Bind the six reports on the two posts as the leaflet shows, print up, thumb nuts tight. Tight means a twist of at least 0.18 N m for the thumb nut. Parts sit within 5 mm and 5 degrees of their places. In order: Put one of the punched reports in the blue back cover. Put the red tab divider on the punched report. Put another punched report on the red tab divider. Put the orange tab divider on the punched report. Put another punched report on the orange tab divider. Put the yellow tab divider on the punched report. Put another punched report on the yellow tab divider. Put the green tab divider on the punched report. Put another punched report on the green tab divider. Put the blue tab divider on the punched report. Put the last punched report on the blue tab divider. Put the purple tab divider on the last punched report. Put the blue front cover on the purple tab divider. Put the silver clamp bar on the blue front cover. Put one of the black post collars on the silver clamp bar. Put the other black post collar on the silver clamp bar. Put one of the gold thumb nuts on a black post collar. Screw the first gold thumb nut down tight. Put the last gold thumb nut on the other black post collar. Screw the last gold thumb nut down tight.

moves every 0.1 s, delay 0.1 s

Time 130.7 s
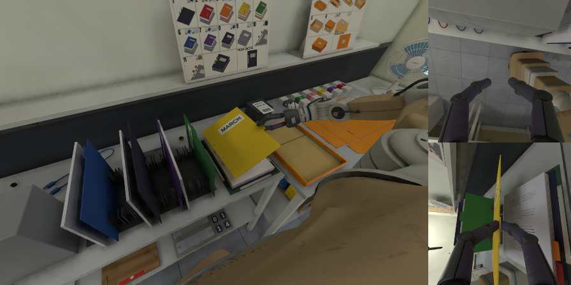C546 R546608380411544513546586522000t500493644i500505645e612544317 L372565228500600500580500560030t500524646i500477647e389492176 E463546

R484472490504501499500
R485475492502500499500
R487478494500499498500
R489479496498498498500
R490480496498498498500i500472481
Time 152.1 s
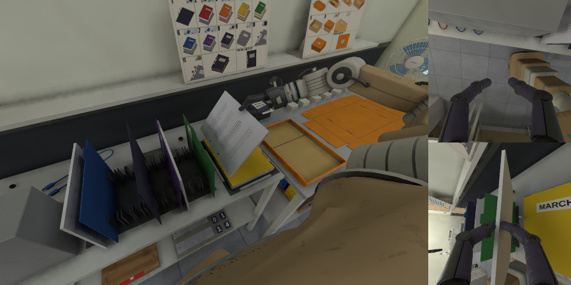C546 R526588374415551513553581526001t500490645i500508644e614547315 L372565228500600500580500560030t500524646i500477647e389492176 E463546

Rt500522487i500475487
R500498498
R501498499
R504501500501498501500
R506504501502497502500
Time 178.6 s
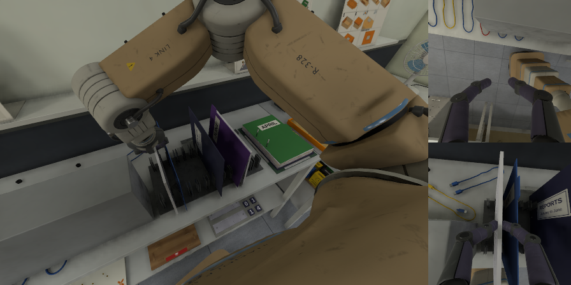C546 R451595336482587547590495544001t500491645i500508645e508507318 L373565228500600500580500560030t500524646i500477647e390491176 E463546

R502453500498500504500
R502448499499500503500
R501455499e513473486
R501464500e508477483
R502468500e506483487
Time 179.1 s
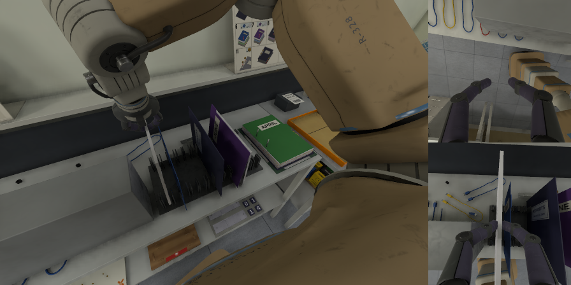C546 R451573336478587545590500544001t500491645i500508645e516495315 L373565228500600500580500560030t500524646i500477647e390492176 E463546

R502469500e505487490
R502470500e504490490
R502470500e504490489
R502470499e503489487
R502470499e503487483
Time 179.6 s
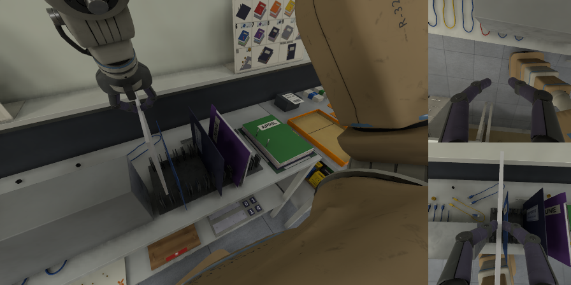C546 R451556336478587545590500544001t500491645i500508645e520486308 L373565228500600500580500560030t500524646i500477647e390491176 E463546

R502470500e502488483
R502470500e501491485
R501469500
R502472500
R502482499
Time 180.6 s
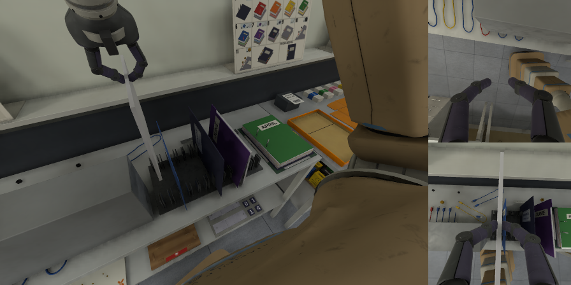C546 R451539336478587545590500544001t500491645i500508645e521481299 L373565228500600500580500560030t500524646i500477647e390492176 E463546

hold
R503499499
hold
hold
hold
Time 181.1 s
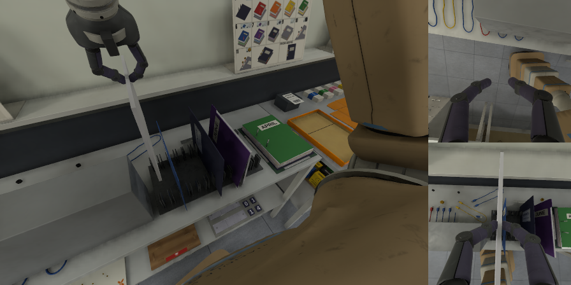C546 R451540336478587545590500544001t500491645i500508645e521480299 L373565228500600500580500560030t500524646i500477647e390492176 E463546

B499498500
B498489500
B496476501
B493464501
B491455500
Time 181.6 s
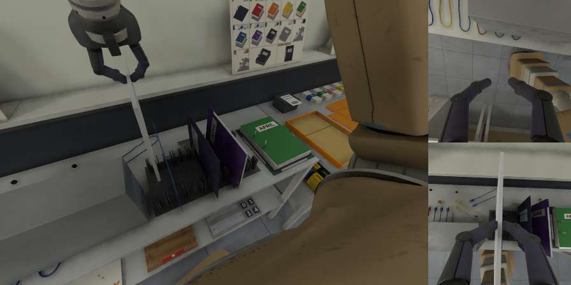C546 R452540337479587545590500544001t500491645i500508645e522480299 L374566228500600500580500560030t500524646i500477647e390491177 E463546

B490446501
B489442501
B488442501
B488441501
B489444501
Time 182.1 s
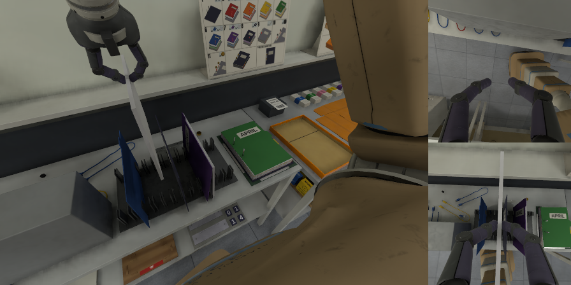C546 R451540336478587545590500544001t500491645i500508645e519480298 L373565228500600500580500560030t500524646i500477647e387491175 E463546

B491451500
B493462500
B494473501
B497486500
hold
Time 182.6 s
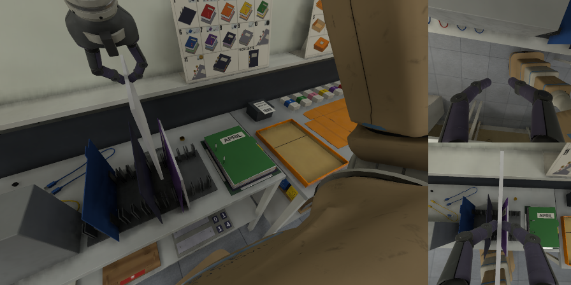C546 R451540336478587545590500544001t500491645i500508645e519481298 L372565228500600500580500560030t500524646i500477647e388492175 E463546

hold
hold
hold
hold
hold
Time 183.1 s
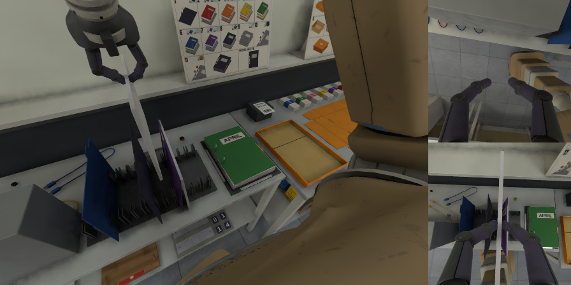C546 R451540336478587545590500544001t500491645i500508645e522480299 L373565228500600500580500560030t500524646i500477647e390492176 E463546

hold
R505498501500500501500
R523499510497500506500
R543499520494500512500
R554500525493500515500
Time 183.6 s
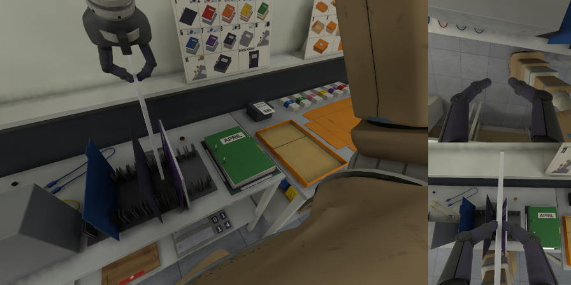C546 R460540341471586541590510543001t500491645i500508645e537480310 L373565228500600500580500560030t500524646i500477647e391491177 E463546

R553502524493500515500
R546508521493500514500
R543515519493500513500
R540522518494500512500e560538521 L500499499
R539527518494500512500e557544515
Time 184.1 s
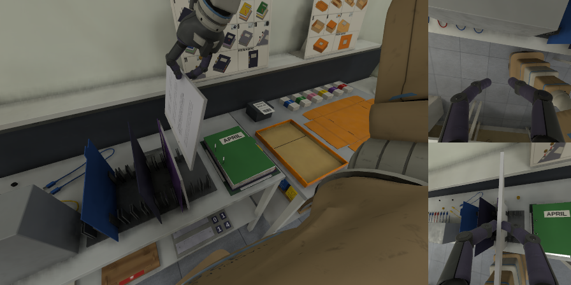C546 R483547353449580531583538541001t500491645i500508645e574495327 L372565228500600500580500560030t500524646i500477647e389492176 E463546

R539528517494500512500e555550509
R539528517494500512500
R538528516494500512500
R538529517494500512500
R538529517494500512500
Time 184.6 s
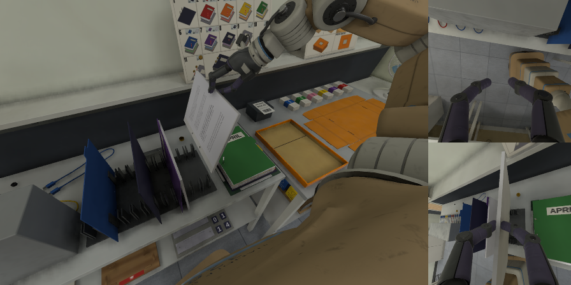C546 R501562361433571523573558536001t500490645i500508644e596518328 L372565228500600500580500560030t500524646i500477647e389492176 E463546

R538529517494500512500
R539529516494500512500
R537529516494501512500
R533527514495501512500
R527524511496500510500
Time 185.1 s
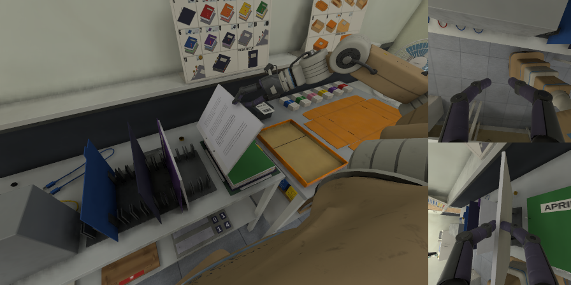C546 R522580371418554516557578527001t500490645i500508644e613547315 L372565228500600500580500560030t500524646i500477647e389492176 E463546

R516521506e504501494
R506517502499500502500
R501509499
R500501498
hold
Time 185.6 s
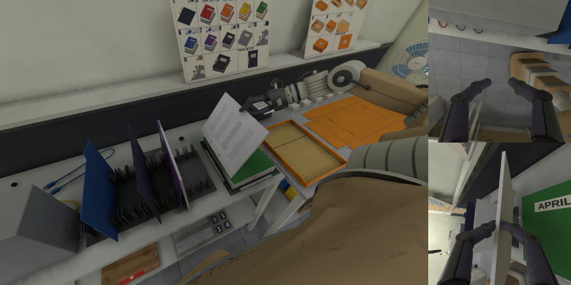C546 R526588374415551514553581526001t500490645i500508644e614548314 L372565228500600500580500560030t500524646i500477647e389492176 E463546

hold
Rt500522488i500473485
hold
R499497498
R498496498
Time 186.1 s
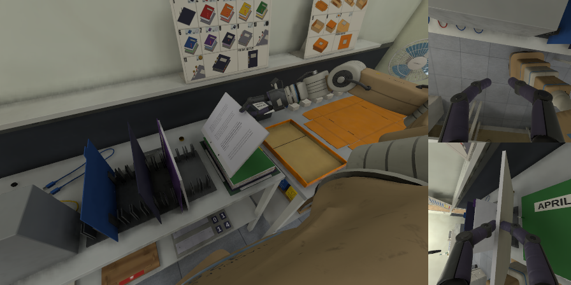C546 R526588373415551514553581526001t500490645i500508644e614548314 L372565228500600500580500560030t500524646i500477647e389492176 E463546

hold
hold
hold
R504502499501499501500
R508506500502499502500
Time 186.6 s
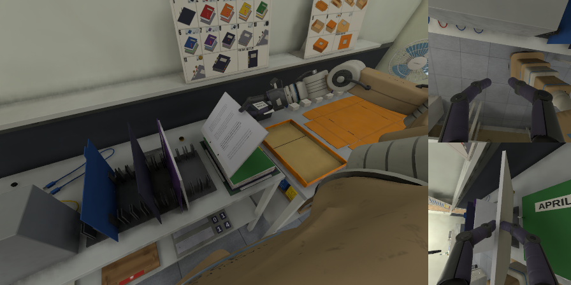C546 R526588374415551514553581527001t500490645i500508644e614548314 L372565228500600500580500560030t500524646i500477647e389492176 E463546

R509507500502499502500
R507505500502499501500e501497499
R506504501502499501500e501494502
R505504501
R509508502498500501500
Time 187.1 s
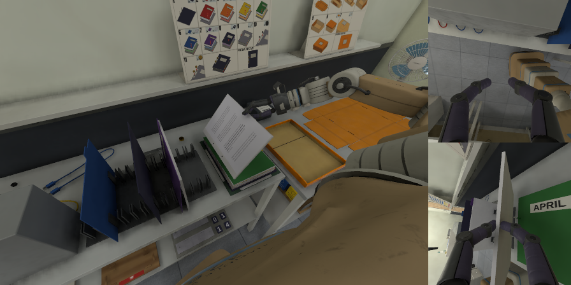C546 R530592375414549514551581530001t500490645i500508644e615547313 L372565228500600500580500560030t500524646i500477647e389491176 E463546

R515512505497501502500
R519517507496501502500e497492507
R520521508495501502500e494491511
R518523508495501501500e492493513
R515523507496501501500
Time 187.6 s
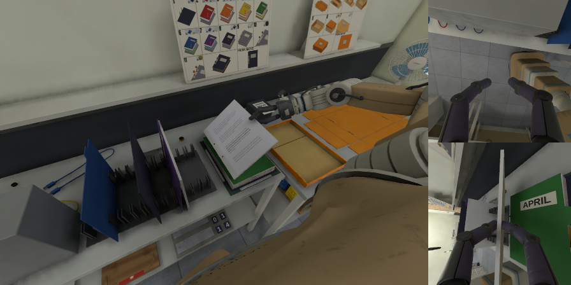C546 R539603379413547511549584523001t500491645i500509645e612544317 L372565228500600500580500560030t500524646i500477647e389492176 E463546

R512521505496501501500
R509516503497501501500
R508515502498501501500t500519489i500471483
R507516502498501501500
R507516502498501501500e487510512
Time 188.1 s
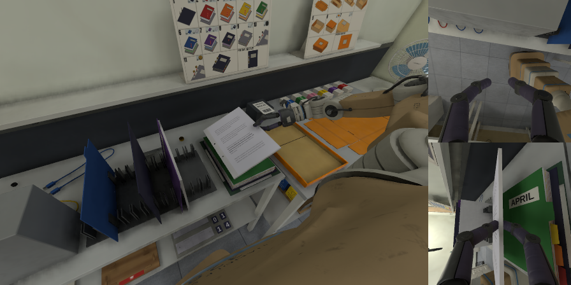C546 R544613382412546510547586517001t500492644i500509646e608544322 L372565228500600500580500560030t500524646i500477647e389492176 E463546

R506516502498500501500e487516511
R506517502i500470481
R505517501499501500500
R504516500500501500500
R503513499
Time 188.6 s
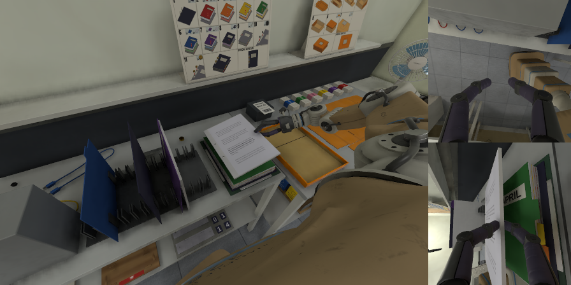C546 R547624383411546508546587514001t500493644i500510646e600555327 L372565228500600500580500560030t500524646i500477647e389491176 E463546

R502507499
hold
Rt500517491i500468480
hold
R502500499
R501509499502500496500
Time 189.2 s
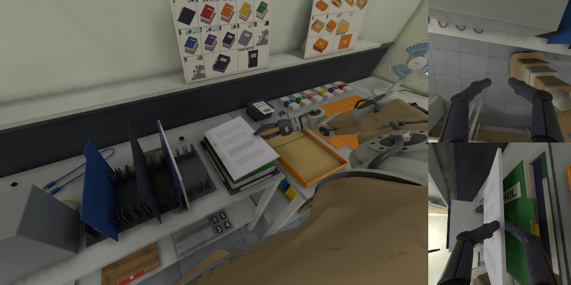C546 R547626383411545509546588514001t500493644i500510646e599559327 L372565228500600500580500560030t500524646i500477647e389491176 E463546

R501519500503499493500
R501521501504499491500
R502518500505499491500
R502510500504500494500
R502503500502500497500
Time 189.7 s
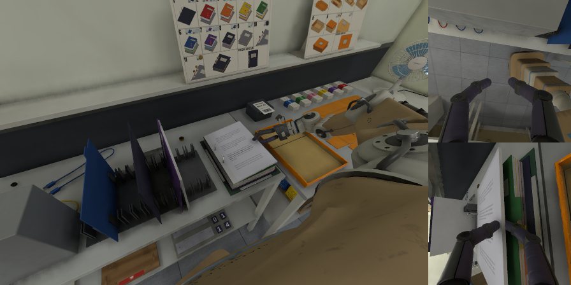C546 R547636383417555510556581520001t500493643i500511647e597558329 L372565228500600500580500560030t500524646i500477647e389491176 E463546

hold
Rt500515492i500467478
Rt500512494i500474485
R502498500500500498500t500504498i500491496
R503497500t500499500i500501500
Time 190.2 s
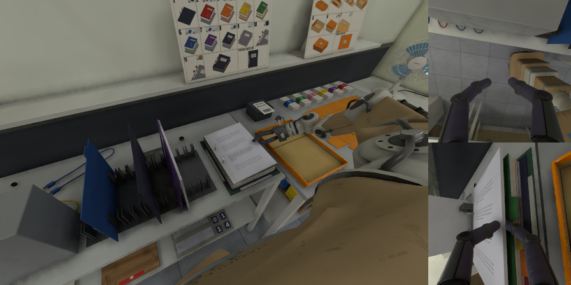C546 R547637383418556510557580520002t500493643i500511647e597558330 L372565228500600500580500560030t500524646i500477647e389491176 E463546

R504496502502499496500t500497500i500503500
R507496503504499493500t500495500i500504499
R507496502505499491500t500491501i500505498
R506497501504499491500t500493502e507482498
Rt500495502i500502500
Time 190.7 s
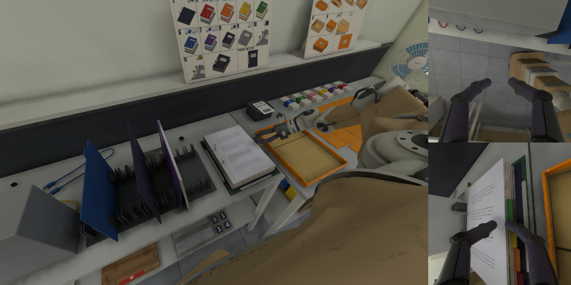C546 R550636385425565513566571525018t500484645i500518646e599550330 L372565228500600500580500560030t500524646i500477647e389491176 E463546

R501498498i500500501
R500498499i500499500
hold
R500495499t500499500
R500481499
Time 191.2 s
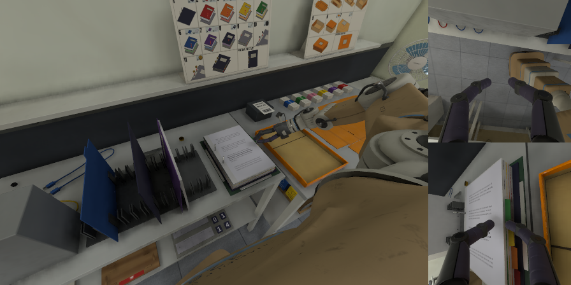C546 R551636385426566513567570526020t500482646i500518646e599549329 L372565228500600500580500560030t500524646i500477647e389492176 E463546

R499467499501501500500t500501500i500499500
R488463494501501498500t500501500
R476465487502500496500t500500501
R462467480504499493500t500503499i500494498
R454470476505498491500t500501500i500500501
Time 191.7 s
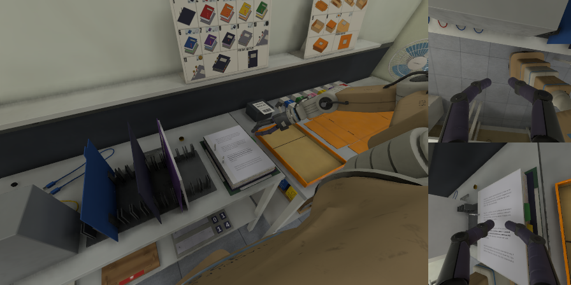C546 R541619381430569517571565528017t500483646i500516646e609543321 L372565228500600500580500560030t500524646i500477647e389492176 E463546

R449470475505498490500t500504499i500496499
R448470475505499490500t500499501i500502501
R448471475506499490500t500503499i500495498
R448471474506499490500t500499500i500501500e471485528 Le500500500
R448471474505499491500t500503499i500496499e459483533
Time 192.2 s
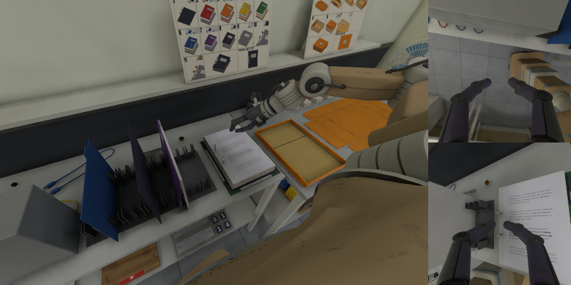C546 R514604368444579524581547536011t500486645i500513645e602538328 L372565228500600500580500560030t500524646i500477647e389491176 E463546

R449473474505499491500t500501501i500500501e449474534
R448470475506500491500t500503499i500496499
R449471475506500490500t500501501i500499501
R448473475506500490500t500503499i500496499
R447476474506500490500t500499501i500502501
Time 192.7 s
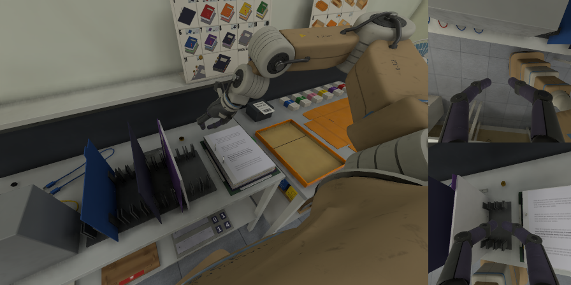C546 R487590355458585533587528541006t500488646i500511646e567520342 L372565228500600500580500560030t500524646i500477647e389491176 E463546

R449484474506499489500t500499501i500501501e413462489
R450492474506499489500t500499501e413461473
R451500475507499488500e415472463
R455505477508499489500e422487459
R473504485505499493500e454496473
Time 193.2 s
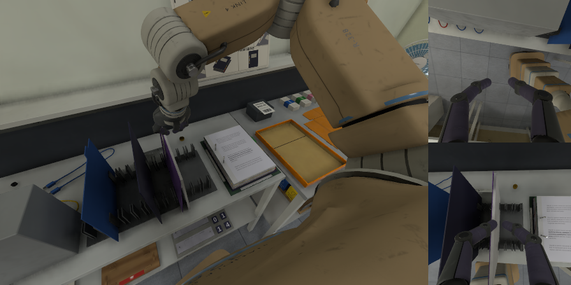C546 R462587343475587542590505543008t500488646i500512647e530504332 L373565228500600500580500560030t500524646i500477647e390491176 E463546

R492501494
hold
R504500500500500501500
hold
hold
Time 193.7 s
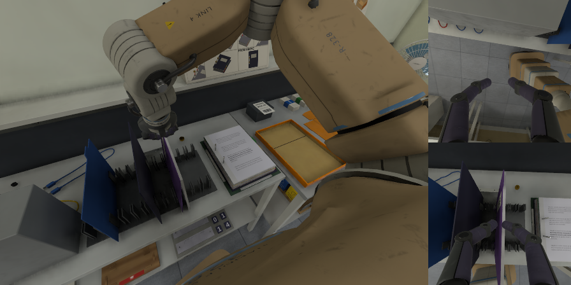C546 R458588341478587545590501544008t500488646i500512647e518503325 L373565228500600500580500560030t500524646i500477647e390491176 E463546

hold
hold
R503499501
R504499501
hold
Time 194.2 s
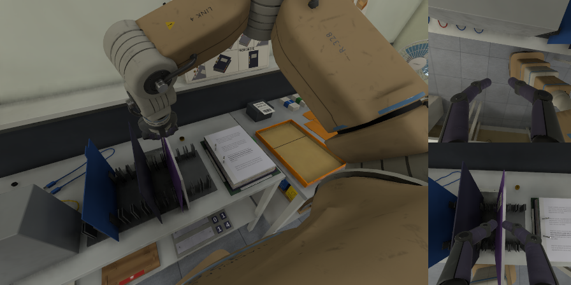C546 R458588341478587545590501544008t500488646i500512647e519504325 L373565228500600500580500560030t500524646i500477647e390491176 E463546

R502499500
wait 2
B500503500
B502512500
B505525500
B507537500
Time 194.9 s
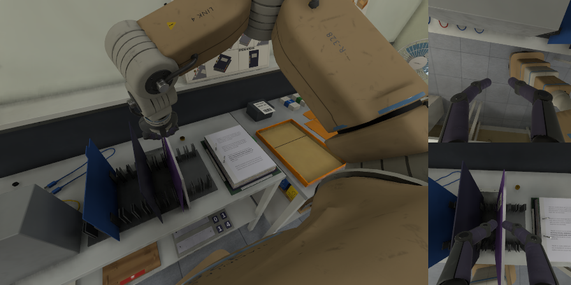C546 R458588341477587545590501544008t500488646i500512647e516504324 L372565228500600500580501560030t500524646i500477647e386491175 E463546

B508547500
B510555500
B511559500
B511562500
B510558500
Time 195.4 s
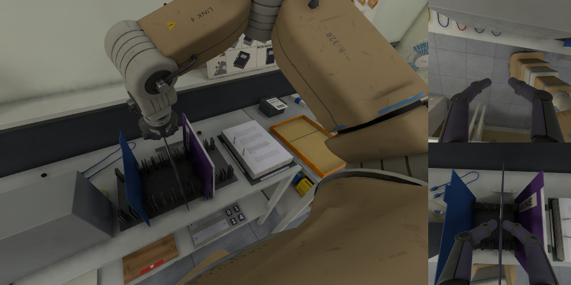C546 R458588341478587545590501544008t500488646i500512647e516504323 L372565228500600500580500560030t500524646i500477647e387491175 E463546

B509553501
B508545501
B506534500
B504522500
B502511500
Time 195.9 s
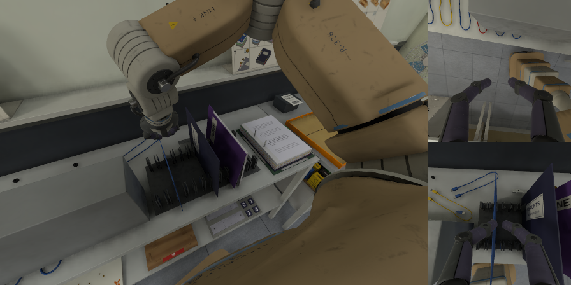C546 R459588342478587545590500544008t500488646i500512647e520504326 L373565228500600500580500560030t500524646i500477647e391491177 E463546

hold
hold
hold
hold
R499503498
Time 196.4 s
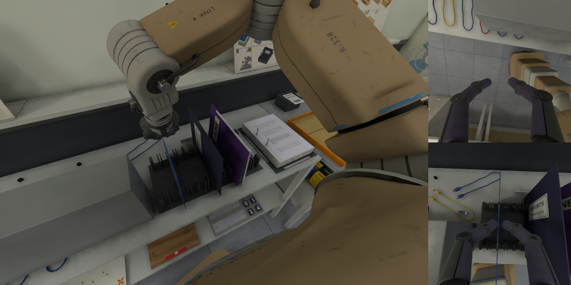C546 R458588341478587545590501544008t500488646i500512647e519504325 L373565228500600500580500560030t500524646i500477647e390491176 E463546

R501507499
R502505500
hold
hold
hold
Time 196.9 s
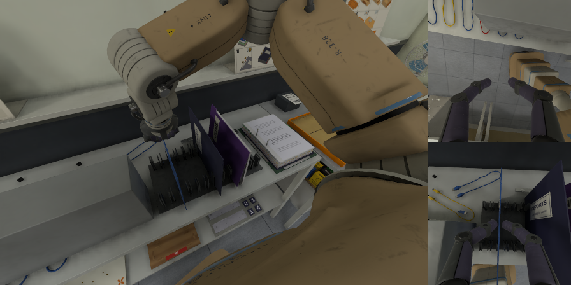C546 R458590341478587545590501544008t500488646i500512647e518505325 L373565228500600500580500560030t500524646i500477647e390491176 E463546

R501499499
L502498500
R501499499
R500499499
hold
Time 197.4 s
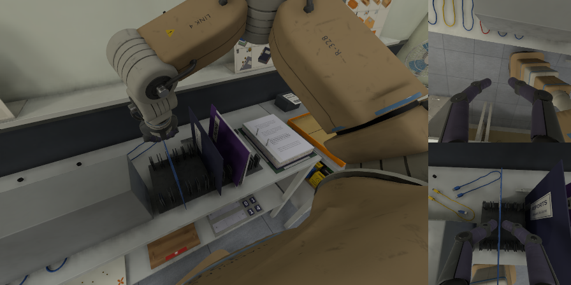C546 R458590341478587545590501544008t500488646i500512647e518505325 L373565228500600500580500560030t500524646i500477647e390491176 E463546

hold
hold
R503510500500500501500
R504520500
R503521500
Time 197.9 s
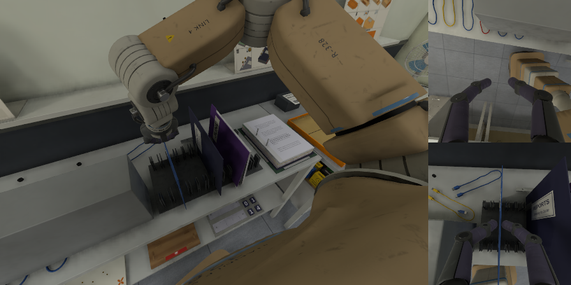C546 R458594341477586545590501544008t500488646i500512647e518506326 L373565228500600500580500560030t500524646i500477647e390491176 E463546

R502517500t500501500i500499500
R501511500t500505498i500494498
R502506499t500501500i500499500
R502502499t500504499i500495498
Rt500499500i500501500
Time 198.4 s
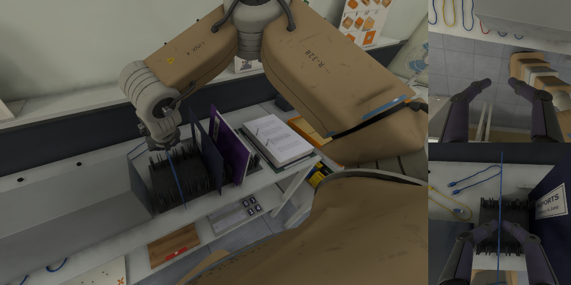C546 R458601341477586545590501544002t500491646i500509646e515512327 L373565228500600500580500560030t500524646i500477647e390491176 E463546

Ri500501501
Rt500503499i500495499
Rt500513494i500482491
Rt500520490i500472483
Rt500520488i500471481
Rt500520489
hold
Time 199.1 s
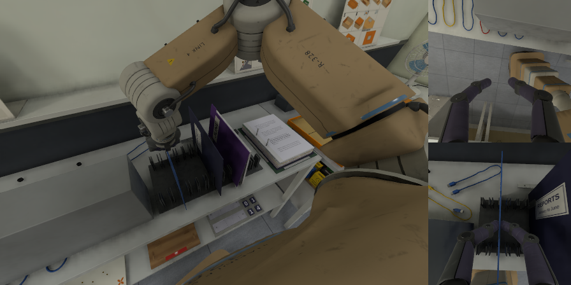C546 R458601341477586545590501544000t500494644i500506645e515512327 L373565228500600500580500560030t500524646i500477647e390491176 E463546

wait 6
R501490500
R501481500500499500500
R502472499
R502464499
R502455500e511474490
